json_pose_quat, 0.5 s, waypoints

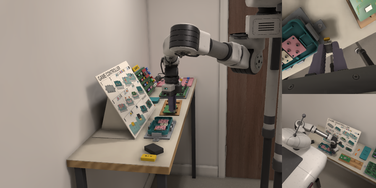R 555 -58 65, 0 0 -100, -30 -95 0, 15. Base. Camera 329 1249 483, 27 -93 -25, -96 -26 -6
{"arm": {"position": [0.555, -0.058, 0.065], "rotation": [0.001, -0.988, 0.153, 0.000], "gripper": 0.015}, "base": [0.000, 0.000, 0.000]}

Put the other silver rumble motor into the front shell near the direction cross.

{"arm": {"position": [0.582, -0.014, 0.057], "rotation": [-0.002, -1.000, -0.016, 0.001], "gripper": 0.010}}
